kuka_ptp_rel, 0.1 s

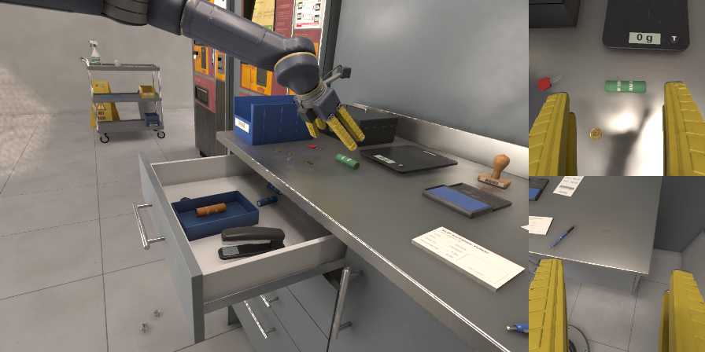R joints -53 59 77 126 -123 80 -4, 372 -638 379, 75 -1 -66, -16 -97 -16, 110. L joints 90 12 -112 63 -131 49 49, 873 41 218, 66 -12 -74, -18 -98 0, 101. Camera 193 -355 425, 67 63 -39, 70 -71 5

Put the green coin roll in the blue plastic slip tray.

R: PTP_REL {A1 -0.01, A2 0.00, A3 0.03, A4 0.06, A5 -0.02, A6 0.03, A7 0.04}
L: PTP_REL {A1 -0.61, A2 -0.99, A3 0.87, A4 -2.95, A5 3.35, A6 -1.22, A7 -4.71}
L: GRIP(100.4)
